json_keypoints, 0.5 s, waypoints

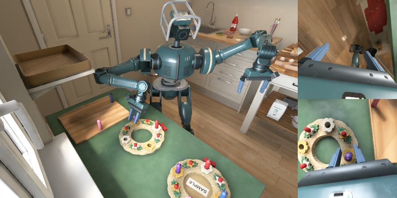R 437 -285 60, 34 -32 -88, -68 -73 0, 38. L 408 349 236, 0 0 -100, 0 -100 0, 110. Base. Camera 1138 -190 705, -82 0 -58, 0 100 -1
{"right": {"points": [396.1, -245.6, 165.4, 457.2, -263.4, 59.6, 417.6, -305.6, 59.6]}, "left": {"points": [407.9, 349.0, 356.4, 408.0, 284.0, 236.4, 407.8, 414.0, 236.5]}, "base": [0.0, 0.0, 0.000]}

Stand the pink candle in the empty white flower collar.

{"right": {"points": [419.1, -305.5, 189.7, 471.0, -324.2, 79.2, 425.6, -360.1, 79.2]}, "left": {"points": [407.8, 349.0, 356.5, 407.9, 284.0, 236.5, 407.8, 414.0, 236.5]}, "base": [0.1, 0.1, 0.000]}
